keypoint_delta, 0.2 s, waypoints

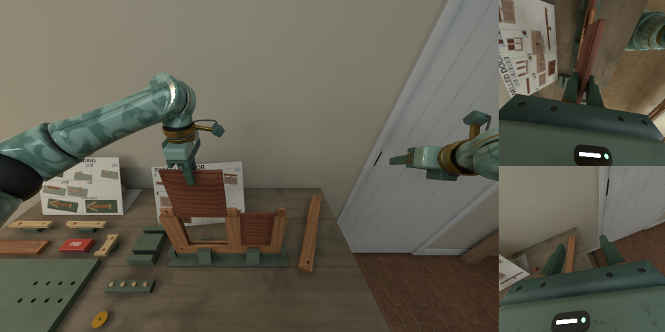R 444 265 378, 17 62 77, 98 0 -21, 64. L -158 295 350, -1 100 0, 0 0 -100, 16. Base. Head 0 36. Camera 724, 0 59 81, 100 0 0

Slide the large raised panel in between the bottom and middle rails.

R500500500 L500503499500501510500501492 B500500500
